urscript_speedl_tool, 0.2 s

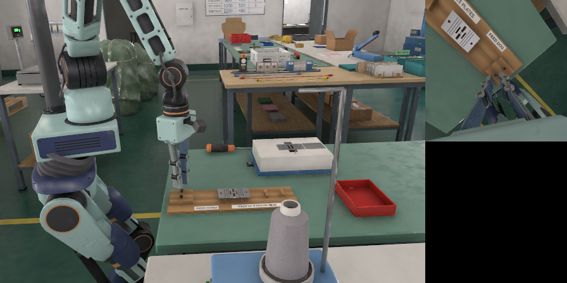R -96 418 816, 0 100 1, -45 1 -89, 18. Base. Camera 480, -1 36 93, 100 2 0

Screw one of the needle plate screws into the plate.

speedl(in_tool([0.001, -0.004, 0.055, 0.00, 0.00, 0.00]), a=5)
rq_move(222)
set_base([0.000, 0.000, 0.00])
